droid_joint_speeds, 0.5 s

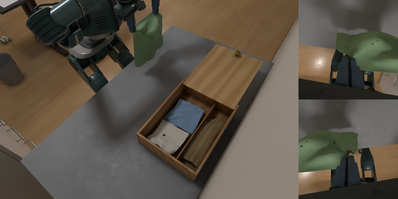R joints 126 28 -87 113 -53 91 83, 306 -43 250, -1 7 -100, 8 -99 -7, 3. L joints 122 42 -83 120 -54 98 80, 305 121 249, -1 -7 -100, -6 -100 7, 3. Torso joints 259. Base. Camera 841 -560 739, -40 43 -80, 79 62 -6

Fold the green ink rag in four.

[-0.09, 0.02, -0.07, 0.09, -0.12, -0.10, 0.02, 0.96, -0.08, 0.02, -0.09, 0.07, -0.12, -0.10, -0.01, 0.95, 0.000, 0.000, 0.000, 0.000]
